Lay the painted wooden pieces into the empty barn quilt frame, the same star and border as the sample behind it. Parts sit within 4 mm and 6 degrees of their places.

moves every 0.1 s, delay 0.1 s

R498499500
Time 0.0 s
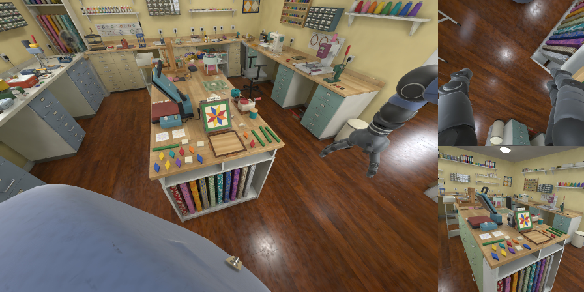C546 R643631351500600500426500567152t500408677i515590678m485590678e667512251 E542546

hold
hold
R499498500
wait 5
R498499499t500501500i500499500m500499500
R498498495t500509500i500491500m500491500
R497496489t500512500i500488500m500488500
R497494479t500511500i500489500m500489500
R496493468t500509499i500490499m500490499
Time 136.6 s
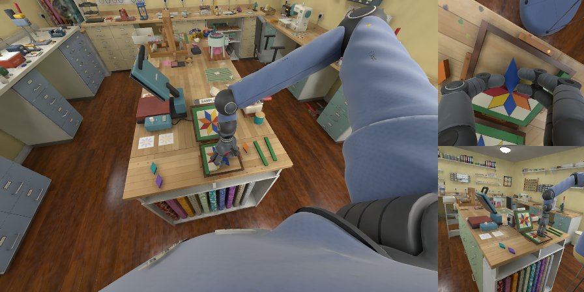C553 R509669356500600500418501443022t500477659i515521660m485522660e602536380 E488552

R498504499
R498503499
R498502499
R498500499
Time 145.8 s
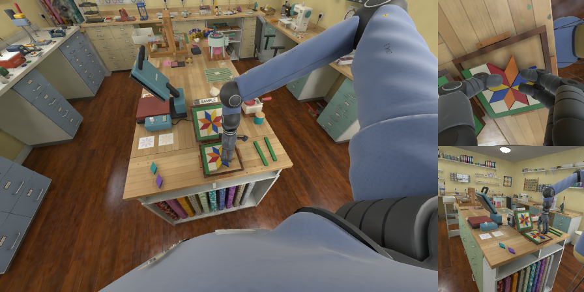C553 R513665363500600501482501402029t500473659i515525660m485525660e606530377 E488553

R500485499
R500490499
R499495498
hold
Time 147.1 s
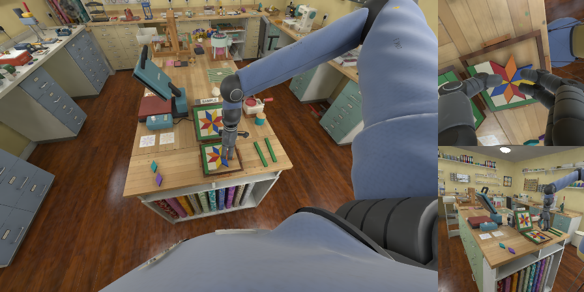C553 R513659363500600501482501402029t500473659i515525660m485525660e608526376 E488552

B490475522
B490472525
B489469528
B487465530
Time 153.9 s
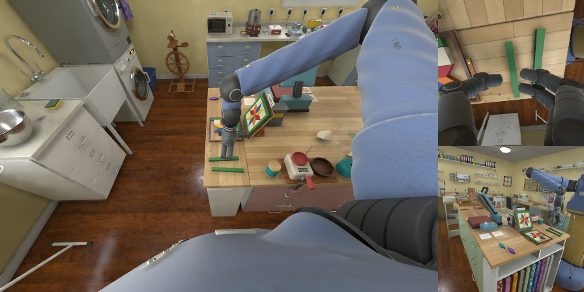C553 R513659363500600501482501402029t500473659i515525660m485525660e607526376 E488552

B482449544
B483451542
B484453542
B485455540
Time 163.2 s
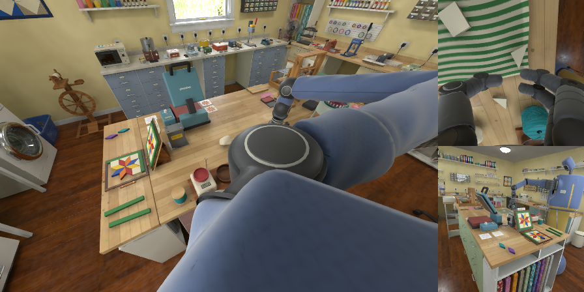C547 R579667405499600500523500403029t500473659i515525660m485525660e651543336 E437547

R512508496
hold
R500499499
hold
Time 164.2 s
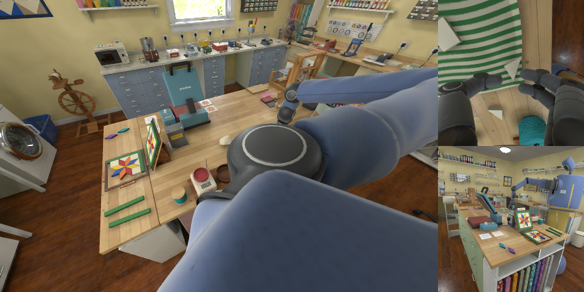C547 R584670404500600500521500402029t500473659i515525660m485525660e651537333 E437547

hold
R500500500501503500500
R502502500501507500500
R504505501500511500500
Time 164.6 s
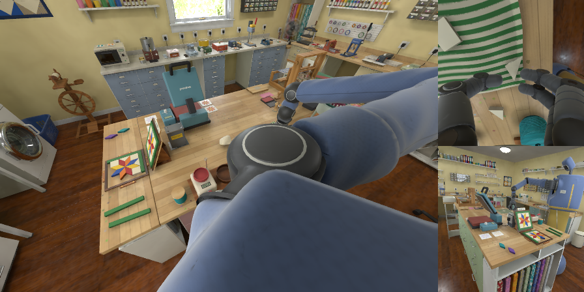C547 R585670404500600500520500402029t500473659i515525660m485525660e652537333 E437547

R506508501500513500500
R504510501500510500500e501512501
R501511500500506500500
R499509500
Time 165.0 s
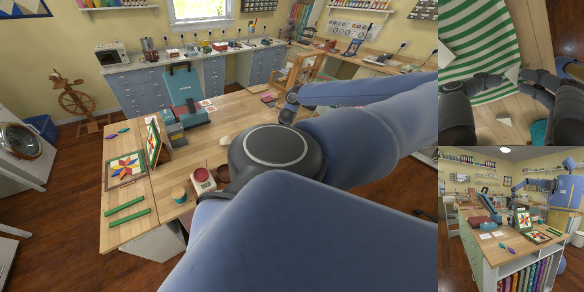C547 R587674405500600500503500400029t500473659i515525660m485525660e652540332 E437547

R499505500
R499502499
hold
hold
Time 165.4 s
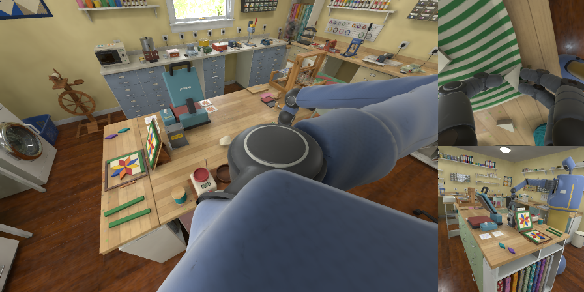C547 R587678405500600500501500400029t500473659i515525660m485525660e652542333 E437547

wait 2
Rt500504500i500496500m500495500
Rt500505500i500495500
Rm500495500
Rt500503500i500495500m500495500
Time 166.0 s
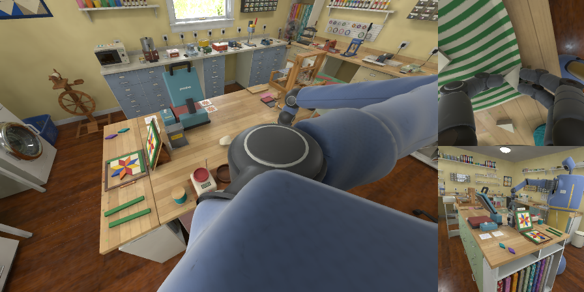C547 R587678405500600500501500400024t500476659i515523660m485522660e652542333 E437547

Rt500500499i500499499m500498499
Rt500502498i500498499m500497498
R499499500m500498498
R499496500t500504498i500497499m500497499
R499492499
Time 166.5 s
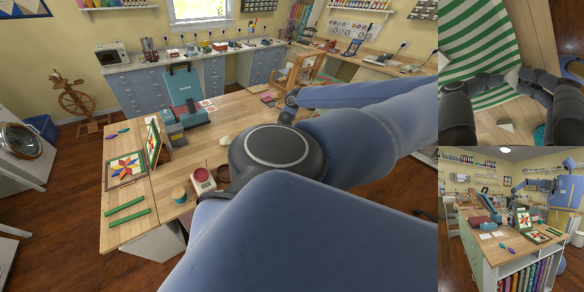C547 R587678405500600500501500400023t500476659i515522660m485521660e652542333 E437547

R498485499
R496479500e501495498
R487475500500502500500
R477473501500503500500e492482515
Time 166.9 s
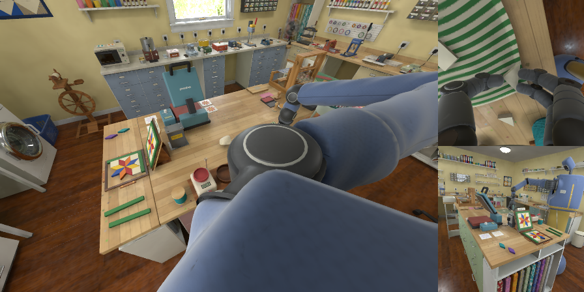C547 R587672405500600500501500400023t500476659i515522660m485521661e652540331 E437547

R470476502500504499500e486474526
R464480502499505500500
R461482502499505500500
R453483502500506500500e485503533
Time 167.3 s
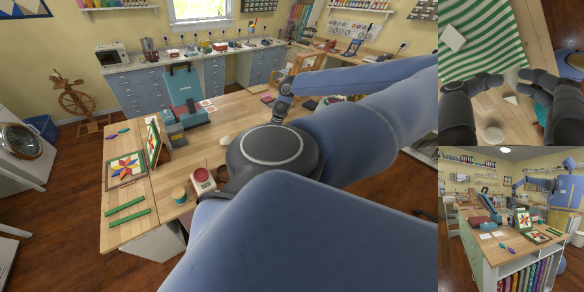C547 R575662406500600500495500400023t500476659i515522660m485521661e648531339 E437547

R444484500500507500500e480508541
R438489499500507500500e474511548
R436495497500507500500e470513551
R436500495499508500500e467515552
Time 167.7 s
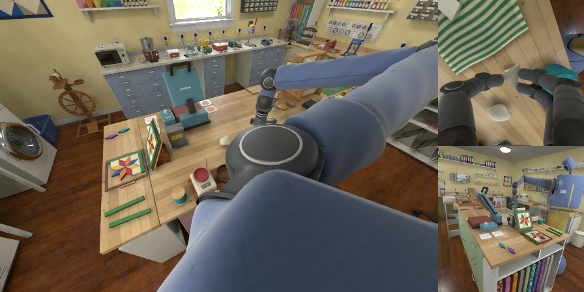C547 R555656406500600501486501401023t500476659i515522660m485521661e640533356 E437547

R437502494499508500500e463516552
R438505492500507500500e459518551
R437506491500507501500e454518549
R438507489500507501500e453516546
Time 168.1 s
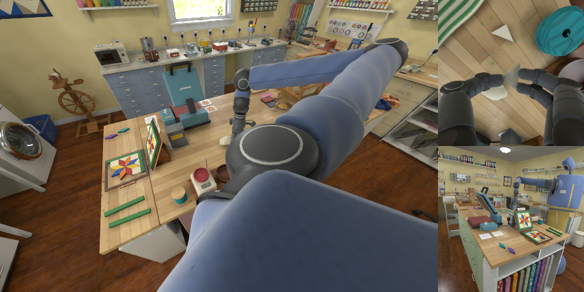C547 R524657404500600500473501404023t500476659i515522660m485521661e623541379 E437547

R439508486500507500500e448518545
R440506483500508500500
R442505480500508501500
R443503475500507501500
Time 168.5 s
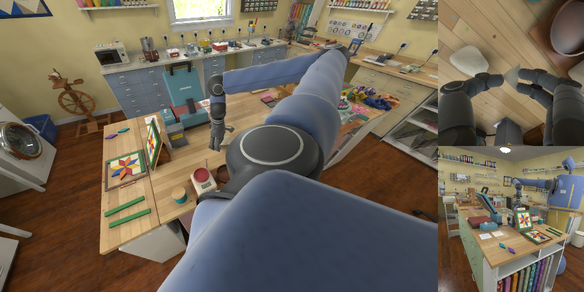C548 R500660399501600500463500407023t500476659i515522660m485521661e600548400 E437547

R446500471500507500500
R454499470500507500500
R462498472500506501500
R465498472500505501500e457509515
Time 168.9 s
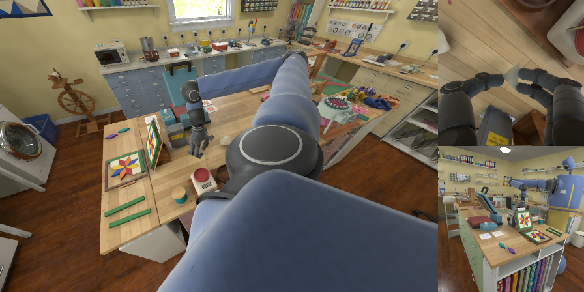C548 R474662387501600500451501413023t500476659i515522660m485521661e574556414 E437547

R463497469500505500500e448504516
R459496466500506500500e442499515
R454496462499507500500e434497513
R452496461499507500500e429497509
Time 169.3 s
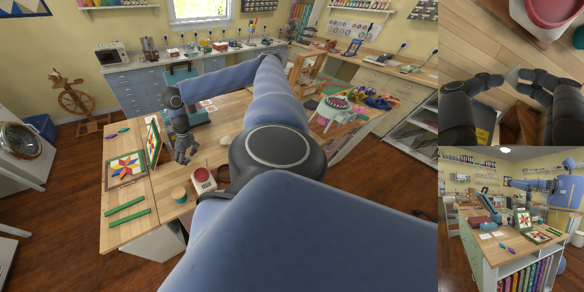C548 R457660374500600501444500417023t500476659i515522660m485521661e549558421 E437547

R451496462500508500500e428499505
R449496463500508500500e426501500
R447497468500507500500e430501496
R445498472499507501500e435500492
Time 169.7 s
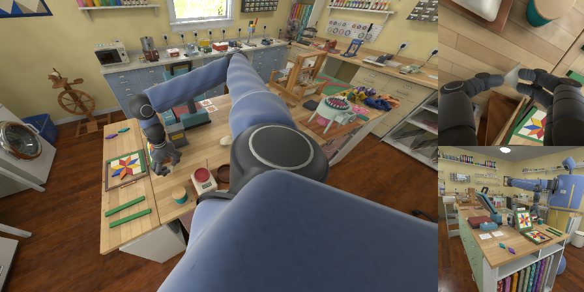C548 R438660360501600501435501424023t500476659i515522660m485521661e515557423 E437547

R444499478499507501500e441493490
R443500485500507501500e444474488
R442502493500508501500e445459483
R441504501500508501500e449454480
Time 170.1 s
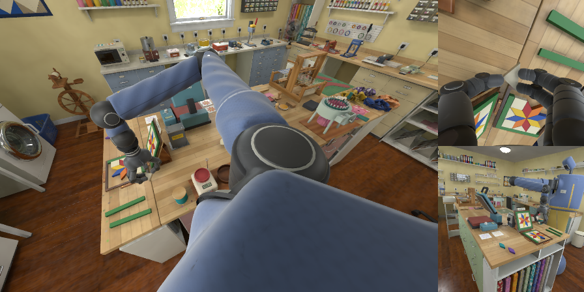C548 R410661349501600500426501432023t500476659i515522660m485521661e485552418 E437547

R440504509500507501500e456468480
R441505515500507502500e466491484
R443509519500508502500e470505486
R443510522500508501500
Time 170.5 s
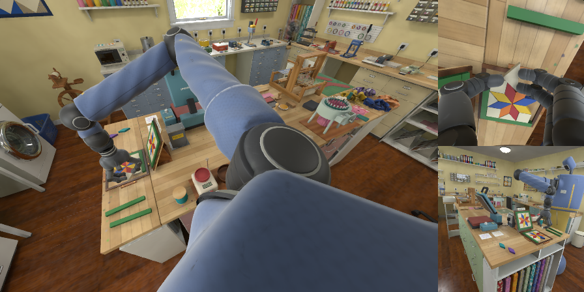C547 R383663353501600500419501441023t500476659i515522660m485521661e464538410 E437547

R447510521500507501500
R451511520501506502500
R463509516501505502500e479509488
R477506510501503501500
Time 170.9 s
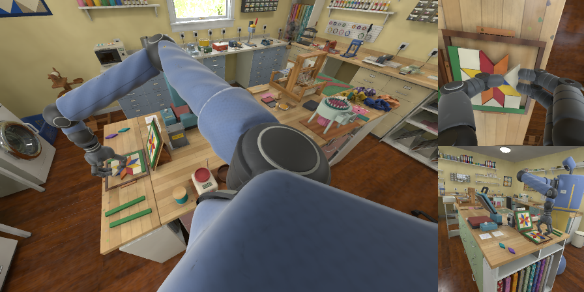C547 R359668362501600500413501451023t500476659i515522660m485521661e450542403 E437547

R490502505501502501500
R498500501
hold
hold
